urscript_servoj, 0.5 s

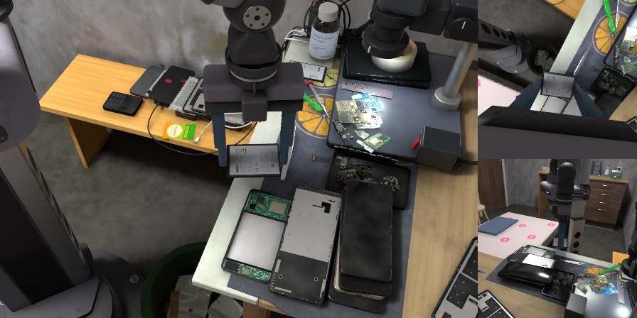R joints -68 44 91 0 43 -86, 235 441 72, 1 2 -100, 43 90 2, 82. Torso joints 776. Camera 651 209 656, -56 28 -78, 45 89 0
servoj([-1.1949, 0.7721, 1.5956, -0.0026, 0.7566, -1.4966])
rq_move(92)
set_torso([0.776])

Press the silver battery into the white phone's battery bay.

servoj([-1.0973, 0.7778, 1.5897, 0.0044, 0.7631, -0.7562])
rq_move(112)
